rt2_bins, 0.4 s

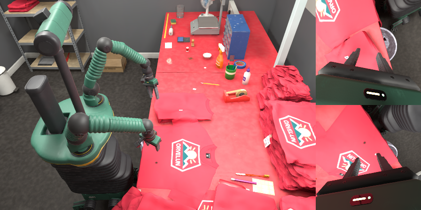R 458 -179 201, 7 27 -96, -83 55 10, 55. L 467 286 176, 18 -23 -96, -74 61 -29, 55. Base. Camera 524 -999 1275, -2 74 -68, 100 -2 -5

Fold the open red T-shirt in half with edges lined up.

0 155 108 128 112 129 59 127 145 140 128 161 117 91 126 128 128 128
